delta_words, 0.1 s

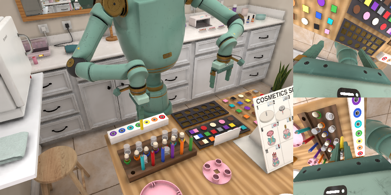R -60 547 688, 0 100 -1, -40 1 91, 12. L 351 542 931, -1 100 0, -83 0 -56, 110. Base. Camera 713, -3 55 83, 100 6 0

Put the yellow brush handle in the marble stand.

R right 11 down 7 away 54 tipaway 1 close 12 L right 0 B500500500
